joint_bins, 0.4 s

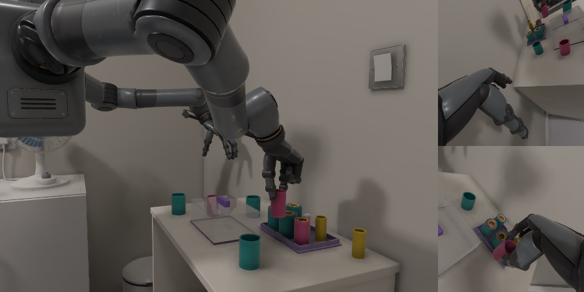R joints 41 85 -66 126 39 -45 62, 535 -238 130, -1 0 -100, 98 21 0, 17, tips 15 21 124, 25 65 125, 6 44 68, -13 41 59. L joints 49 59 -42 77 97 -64 -43, 659 283 150, 0 1 -100, -50 87 1, 96, tips 17 13 122, 29 -106 123, 6 -107 125, -18 -107 121. Torso joints 671. Camera 26 -845 319, 49 87 -10, 87 -49 1

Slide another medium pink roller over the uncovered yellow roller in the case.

174 111 116 66 232 150 6 6 128 128 128 128 128 128 128 128 127 128 128 128 128 128 128 128 128 128 128 255 128 128 128 128 128 128 128 128 128 128 128 128 127
